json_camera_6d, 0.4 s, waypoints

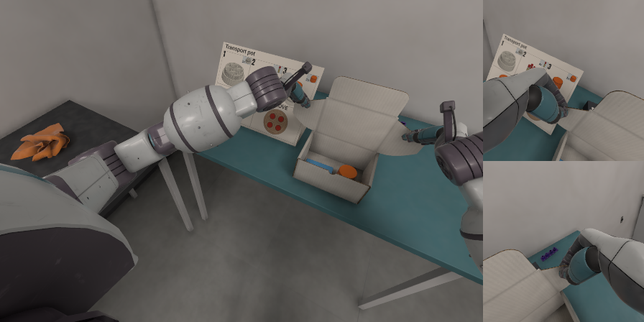R 479 -71 645, -20 -11 97, 96 -20 18, 0, tips 20 51 152, 25 67 154, 9 54 83. L 207 -193 742, 71 34 61, 19 75 -63, 0, tips 20 -51 152, 25 -66 155, 9 -54 84. Base. Head 29 50. Camera 674, 0 -64 -77
{"right": {"position": [0.479, -0.071, 0.645], "rotation": [-0.176, -0.974, -0.141, 0.964, -0.200, 0.176], "gripper": 0.000, "thumb": [0.020, 0.051, 0.152], "index": [0.025, 0.067, 0.154], "middle": [0.009, 0.054, 0.083]}, "left": {"position": [0.207, -0.193, 0.742], "rotation": [0.673, -0.570, -0.472, 0.191, 0.750, -0.634], "gripper": 0.000, "thumb": [0.020, -0.051, 0.152], "index": [0.025, -0.066, 0.155], "middle": [0.009, -0.054, 0.084]}, "base": [0.000, 0.000, 0.000], "head": [0.503, 0.881]}

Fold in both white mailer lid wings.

{"right": {"position": [0.460, -0.060, 0.639], "rotation": [0.041, -0.980, -0.197, 0.998, 0.050, -0.041], "gripper": 0.000, "thumb": [0.025, 0.080, 0.138], "index": [0.031, 0.037, 0.139], "middle": [0.009, 0.056, 0.079]}, "left": {"position": [0.207, -0.173, 0.726], "rotation": [0.513, -0.779, -0.361, 0.578, 0.624, -0.526], "gripper": 0.000, "thumb": [0.026, -0.081, 0.138], "index": [0.031, -0.036, 0.139], "middle": [0.009, -0.054, 0.080]}, "base": [0.000, 0.000, 0.000], "head": [0.502, 0.881]}
